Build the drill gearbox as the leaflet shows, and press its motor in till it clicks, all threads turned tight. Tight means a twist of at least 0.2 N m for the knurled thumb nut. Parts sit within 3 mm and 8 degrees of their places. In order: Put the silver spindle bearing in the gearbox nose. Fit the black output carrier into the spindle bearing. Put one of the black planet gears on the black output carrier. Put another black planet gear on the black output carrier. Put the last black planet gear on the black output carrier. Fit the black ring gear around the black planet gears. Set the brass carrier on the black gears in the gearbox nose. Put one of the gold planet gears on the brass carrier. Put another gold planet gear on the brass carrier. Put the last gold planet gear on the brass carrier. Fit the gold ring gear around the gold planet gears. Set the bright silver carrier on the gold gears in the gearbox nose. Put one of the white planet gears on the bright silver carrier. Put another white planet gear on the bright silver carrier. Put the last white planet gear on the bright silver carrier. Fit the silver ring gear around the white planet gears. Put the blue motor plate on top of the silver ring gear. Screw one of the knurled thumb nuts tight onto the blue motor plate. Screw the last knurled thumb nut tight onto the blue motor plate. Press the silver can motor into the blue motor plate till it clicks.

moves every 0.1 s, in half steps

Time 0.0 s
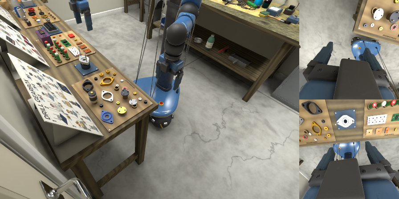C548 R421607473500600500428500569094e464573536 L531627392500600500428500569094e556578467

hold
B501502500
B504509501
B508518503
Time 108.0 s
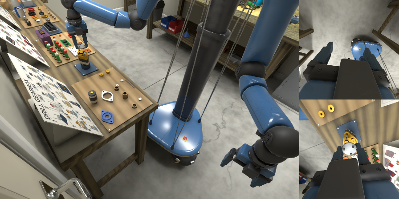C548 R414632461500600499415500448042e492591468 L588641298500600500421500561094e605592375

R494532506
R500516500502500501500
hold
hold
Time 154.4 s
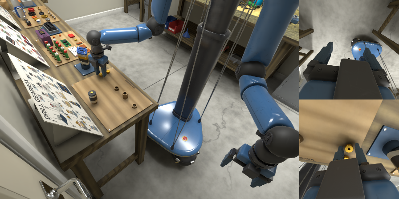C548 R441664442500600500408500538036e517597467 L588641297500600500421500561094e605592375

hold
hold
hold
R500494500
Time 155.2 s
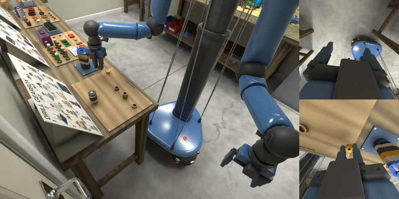C548 R439650444499600500403499524023e516597468 L588641297500600500421500561094e605592375

R456390533501440498500
R448396539501430498500
R442422547500418500500
R434450551500406500500
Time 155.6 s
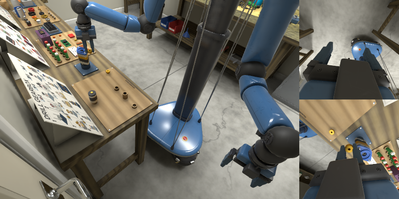C548 R427631454500600499406500467023e504595467 L588641297500600500421500561094e605592375

R432466552502402501500
R434474553502402501500
R436482551499406502500
R440490546499414502500
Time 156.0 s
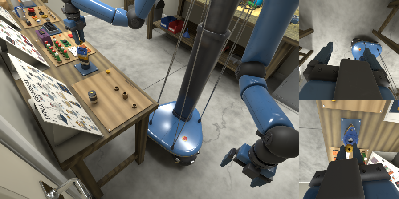C548 R412626465500600499452500412023e490590469 L588641297500600500421500561094e605592375

R456508533501436502500
R475522520502462501500
R491518508500482500500
hold
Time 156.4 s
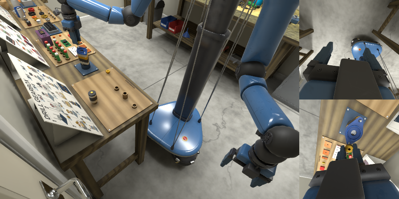C548 R407629469500600500476500403023e485587470 L588641297500600500421500561094e605592375

hold
hold
R500508500
R500516500
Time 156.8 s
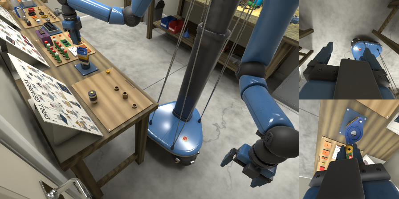C548 R407630469500600500476500403023e485588470 L588641297500600500421500561094e605592375

R500518500
R500516500
R500512500
R500506500
